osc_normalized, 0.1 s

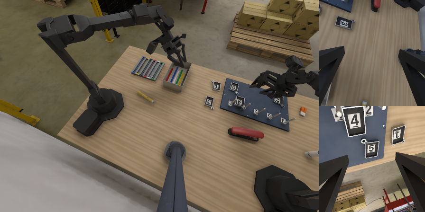R 412 -220 970, 34 29 -89, -9 96 28, 57. L 312 132 1061, -20 -71 -68, -91 -12 39, 66. Camera -103 29 1449, 41 21 -89, 46 -89 0

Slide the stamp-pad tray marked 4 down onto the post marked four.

[-0.002, -0.005, 0.022, 0.038, -0.066, 0.003, -0.73, 0.000, 0.000, 0.000, 0.000, 0.000, 0.000, -1.00]
